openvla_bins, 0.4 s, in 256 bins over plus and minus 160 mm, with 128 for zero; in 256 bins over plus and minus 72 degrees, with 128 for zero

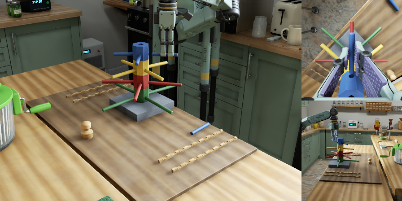R 59 -179 1270, 1 91 42, -11 42 -90, 11. Base. Camera 621, -1 -90 -43

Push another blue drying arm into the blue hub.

123 127 129 128 128 128 13 128 128 128
